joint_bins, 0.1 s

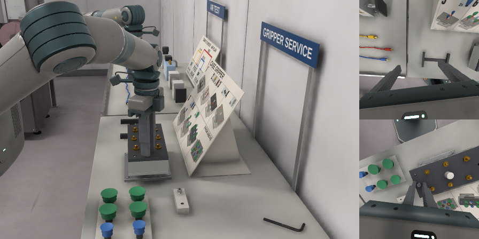R joints 129 23 -119 109 -59 70 94, 532 -84 115, 0 0 -100, 39 92 0, 22. L joints 130 68 -108 116 -68 101 -114, 467 400 162, -1 0 -100, 30 -95 0, 127. Torso joints 598. Base. Camera 571 -1010 584, 5 92 -38, 100 -5 1

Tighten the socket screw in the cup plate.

124 129 134 128 125 132 90 43 128 128 128 128 128 128 128 253 128 128 128 128
